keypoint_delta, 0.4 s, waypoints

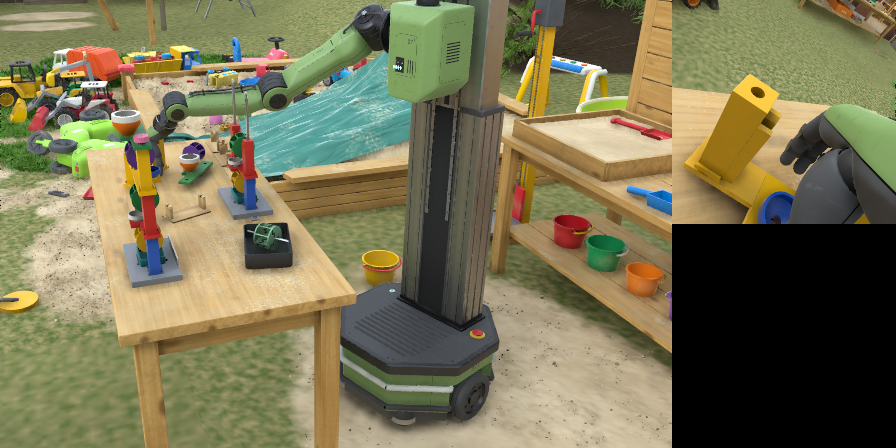R -549 732 1968, 0 100 -3, -94 1 33, 73, tips 15 3 125, 21 91 126, 4 91 125, -13 91 121. Base. Camera 776, 1 42 91, 100 -1 0

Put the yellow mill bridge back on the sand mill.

R501521502495500499504500496t500500500i500500500r500500500 B500500500
